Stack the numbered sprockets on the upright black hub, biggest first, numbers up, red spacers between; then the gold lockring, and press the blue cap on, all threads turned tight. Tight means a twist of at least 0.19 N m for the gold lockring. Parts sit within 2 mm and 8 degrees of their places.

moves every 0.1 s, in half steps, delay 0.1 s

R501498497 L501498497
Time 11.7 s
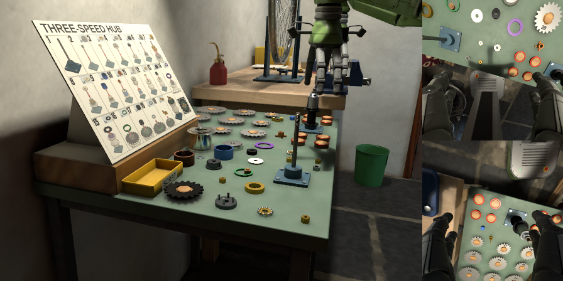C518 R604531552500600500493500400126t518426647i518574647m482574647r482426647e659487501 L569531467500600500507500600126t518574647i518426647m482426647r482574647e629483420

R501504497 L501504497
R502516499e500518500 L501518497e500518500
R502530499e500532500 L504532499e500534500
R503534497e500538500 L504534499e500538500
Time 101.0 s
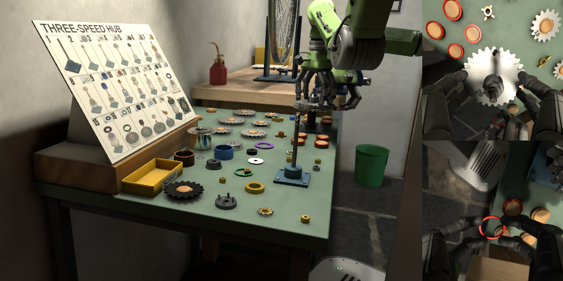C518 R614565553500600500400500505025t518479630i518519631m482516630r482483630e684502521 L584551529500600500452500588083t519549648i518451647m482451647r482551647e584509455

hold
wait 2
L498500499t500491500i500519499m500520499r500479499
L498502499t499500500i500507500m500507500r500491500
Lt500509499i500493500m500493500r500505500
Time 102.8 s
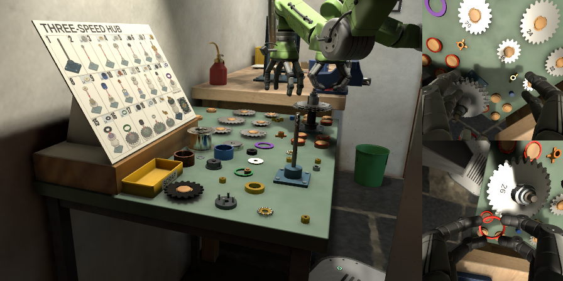C518 R596545540500600501400500506025t518479630i518519630m482516630r482483630e672502535 L558546539501600499459501591106t519561647i518439646m482439647r482561646e582504468

R435476449e431490508 L402548535501508503500
R455500462e454494501 L404548536501508503500
R475520477e477508499 L406548535503508502500e460492548
R489530491e493514500 L416544532503508502500
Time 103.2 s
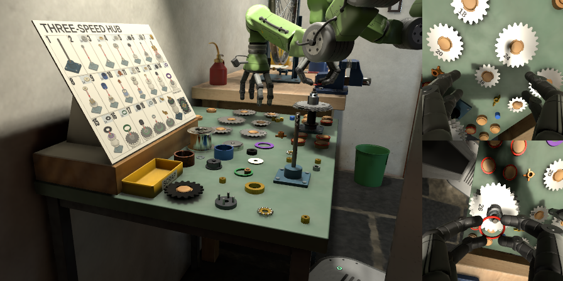C518 R585541531501600501400501506025t518479630i518519630m482516630r482483630e658500538 L537556546501600499465501594106t519561647i518439646m482439647r482561646e575506480

R498526496e503514499 L430536529503508502500e479494522
R504518498 L447532520501506503500e472494529
L461526516
L474524512
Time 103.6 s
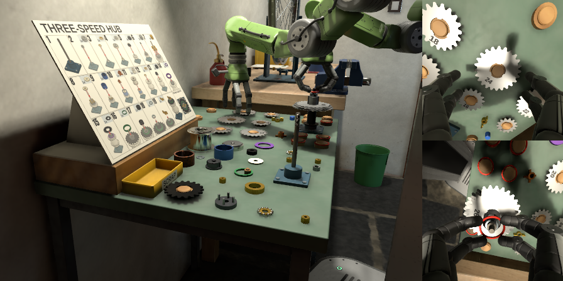C518 R584546530500600500400500506025t518479630i518519630m482516630r482483630e658503538 L523564552501600499469501595106t519561647i518439646m482439647r482561646e567504488

L481524507
hold
L497504501
L503500499502500501500
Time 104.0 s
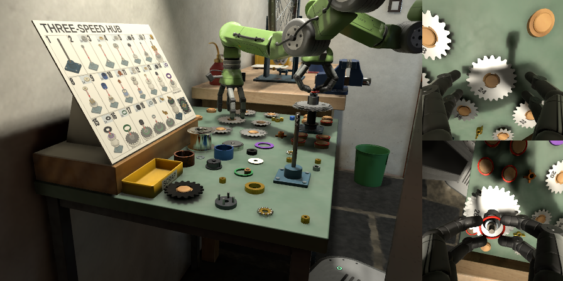C518 R584546530500600500400500505025t518479630i518519630m482516630r482483630e658503538 L520568553500600499469501595106t519561647i518439646m482439647r482561646e564504491

hold
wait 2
L501498498
R503500499 L501496498
hold
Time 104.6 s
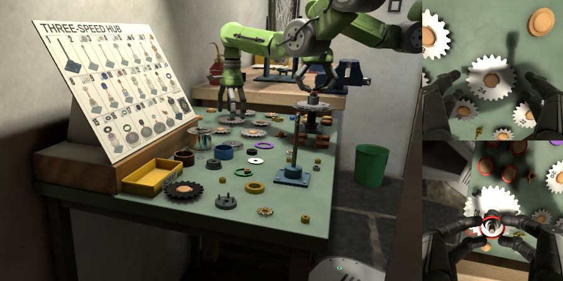C518 R584546530500600500400500505025t518479630i518519630m482516630r482483630e658503538 L520568553500600500469500595106t519561647i518439646m482439647r482561646e565504490

hold
hold
R501500498
R500506500
R500510500
